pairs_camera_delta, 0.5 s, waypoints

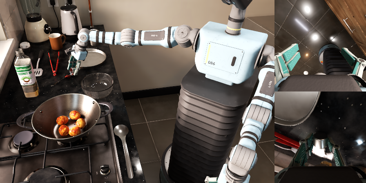R -374 -129 1411, -39 75 53, 59 65 -49, 43. L 309 377 845, -1 80 61, -84 -34 42, 120. Camera 793, 1 -80 -61

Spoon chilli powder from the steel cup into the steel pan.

R: position x=-7 y=-9 z=-33 rotation rx=-10.2 ry=-4.9 rz=+0.9 grip=-4 | L: position x=+0 y=+0 z=+0
